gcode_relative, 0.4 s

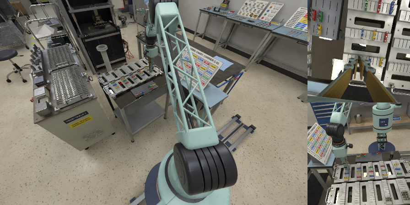R 937 -404 70, 0 0 -100, 100 7 0, 6. Camera 43 167 795, 53 -36 -77, -56 -83 0

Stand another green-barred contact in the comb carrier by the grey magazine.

G91 G1 X-0.5 Y-0.9 Z0.0 A0.0 B-0.1 C0.5 S21.3
